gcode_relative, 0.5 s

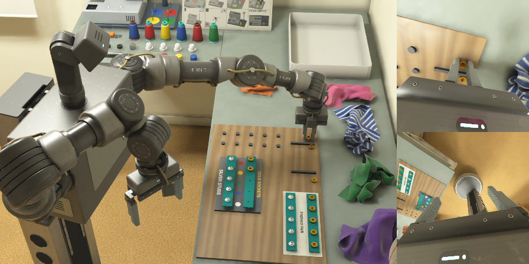R 372 -212 456, 0 0 -100, -50 -86 0, 110. L 582 618 24, 0 0 -100, 97 24 0, 18. Base. Camera 790 -994 1452, -28 70 -66, 94 35 -3

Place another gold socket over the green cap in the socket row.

T2 G91 G1 X-25.2 Y-53.4 Z49.9 A0.0 B0.0 C0.0 S14.4
